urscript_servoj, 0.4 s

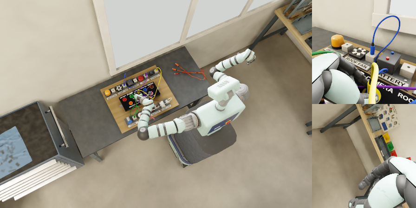R joints 68 5 65 132 -36 -122 8, 270 -519 1059, -25 -4 -97, 17 -99 0, 11, tips 13 23 104, 13 55 105, 5 37 62. L joints 26 86 -47 119 24 -58 167, 501 386 887, 58 -39 -72, -55 -83 1, 6, tips 14 -26 104, 13 -53 105, 5 -36 60. Torso joints 243. Base. Camera -154 722 2694, 26 -22 -94, -47 -88 7
servoj([1.1937, 0.0788, 1.1392, 2.3124, -0.6289, -2.1250, 0.1465]) # right
rq_move(222) # right
set_thumb([0.013, 0.023, 0.104]) # right
set_index([0.013, 0.055, 0.105]) # right
set_middle([0.005, 0.037, 0.062]) # right
servoj([0.4486, 1.5045, -0.8130, 2.0835, 0.4215, -1.0133, 2.9113]) # left
rq_move(236) # left
set_thumb([0.014, -0.026, 0.104]) # left
set_index([0.013, -0.053, 0.105]) # left
set_middle([0.005, -0.036, 0.060]) # left
set_torso([0.243])
set_base([0.000, 0.000, 0.0000])

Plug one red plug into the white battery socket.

servoj([1.1934, 0.0783, 1.1394, 2.3106, -0.6292, -2.1244, 0.1478]) # right
set_index([0.013, 0.056, 0.105]) # right
servoj([0.4485, 1.5105, -0.8107, 2.0851, 0.4274, -1.0087, 2.9082]) # left
rq_move(220) # left
set_thumb([0.013, -0.022, 0.104]) # left
set_index([0.013, -0.056, 0.105]) # left
set_middle([0.005, -0.036, 0.062]) # left
